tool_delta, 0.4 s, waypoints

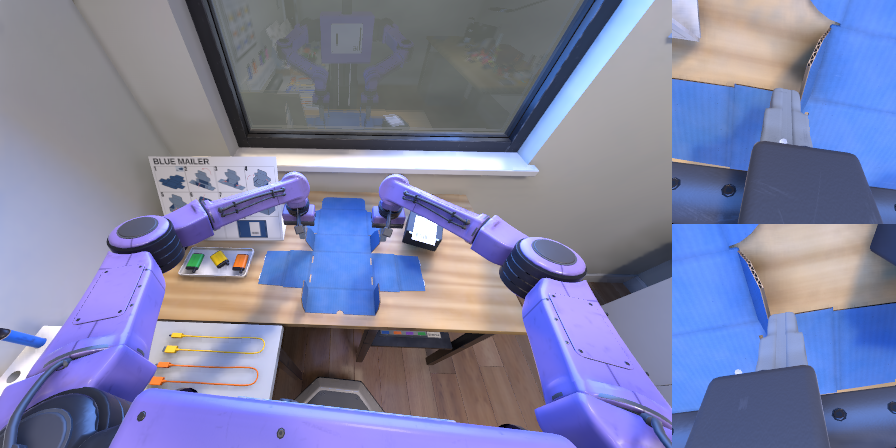R 160 610 460, 1 100 0, 100 -1 -4, 0. L -114 612 473, -1 100 0, 100 1 -4, 0. Base. Head 5 50. Camera 684, 0 76 65, 100 0 0

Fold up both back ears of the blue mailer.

R500459518501500500500 L501541517499500500500 B500500500 E500501
